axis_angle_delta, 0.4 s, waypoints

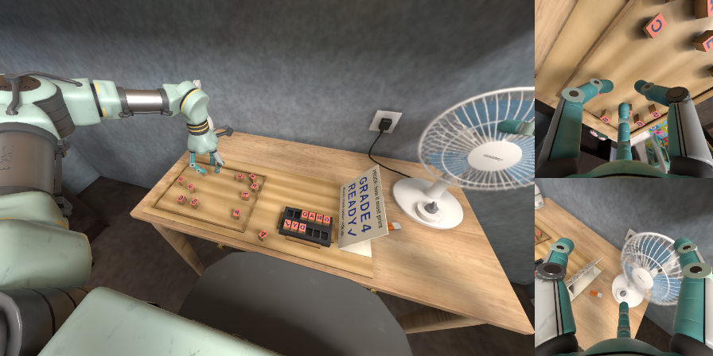R 448 -314 388, 84 36 -41, 33 -93 -14, 142, tips 0 -82 147, 71 41 147, -71 41 147. L 514 349 82, 0 -1 -100, -25 -97 1, 36, tips 0 26 147, 23 -13 147, -23 -13 147. Base. Head 16 47. Camera 101 22 547, 66 19 -73, 28 -96 0

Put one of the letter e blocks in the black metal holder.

right position: 0.0 0.0 0.0
left position: 1.3 6.3 -1.6; rotation: 0.06 -0.05 1.00 8.6; gripper: 3.7; thumb: 0.0 0.0 0.0; index: 0.0 0.0 0.0; middle: 0.0 0.1 0.0
base: 0.0 0.0 0.0
